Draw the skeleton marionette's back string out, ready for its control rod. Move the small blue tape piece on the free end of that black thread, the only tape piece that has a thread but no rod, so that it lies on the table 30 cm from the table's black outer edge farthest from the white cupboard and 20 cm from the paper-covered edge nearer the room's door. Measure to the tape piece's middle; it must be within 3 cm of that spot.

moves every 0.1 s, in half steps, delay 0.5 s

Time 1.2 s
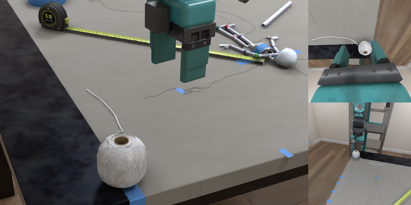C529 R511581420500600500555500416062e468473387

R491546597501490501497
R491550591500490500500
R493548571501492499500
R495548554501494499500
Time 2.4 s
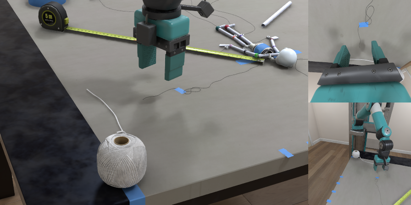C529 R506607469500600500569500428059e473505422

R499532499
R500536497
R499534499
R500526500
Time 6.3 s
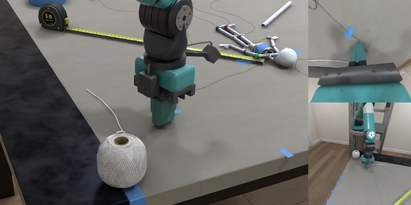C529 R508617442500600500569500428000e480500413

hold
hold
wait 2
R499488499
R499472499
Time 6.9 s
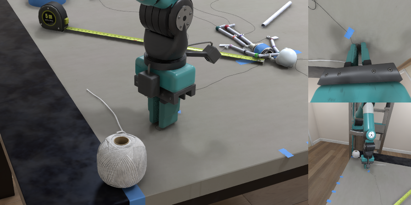C529 R508617442500600500569500428014e480500413

R496452499
R493436499500500500540
R486420495500500500540
R478410488500500500540
R471414487500500500540
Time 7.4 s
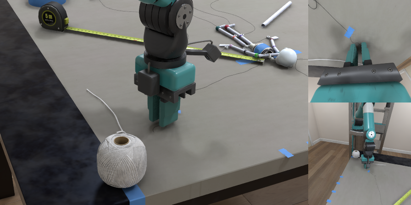C529 R507615442500600500569500428014e479498412

R469434486500500500532
R471454487
R478470488
R488484495
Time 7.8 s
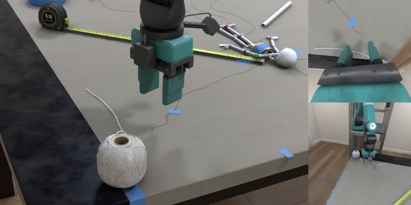C529 R505599441500600500569500428062e473487406

hold
hold
hold
hold
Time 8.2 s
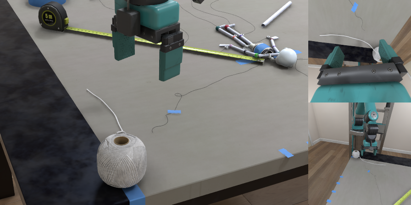C529 R499588438500600500569500428094e466478400

hold
hold
hold
hold
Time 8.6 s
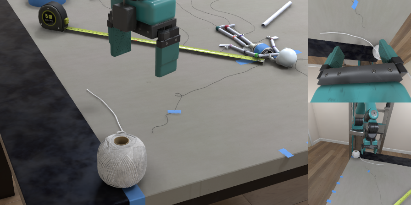C529 R498587438500600500569500428094e465477400

hold
hold
hold
hold
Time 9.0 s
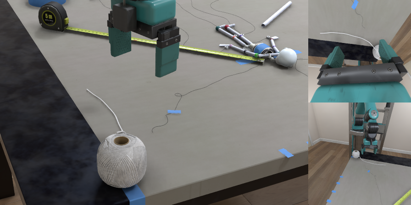C529 R498587438500600500569500428094e465477400

hold
hold
hold
hold
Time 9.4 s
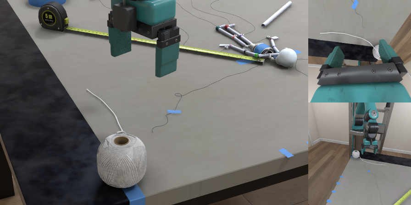C529 R498587438500600500569500428094e465477400

done
